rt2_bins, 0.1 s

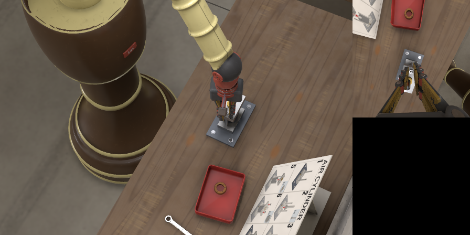R 605 13 138, 0 0 -100, -83 -55 0, 13. Camera 1104 -602 1767, -34 28 -90, 75 66 -8

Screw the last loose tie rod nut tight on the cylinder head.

0 128 128 128 128 128 106 242
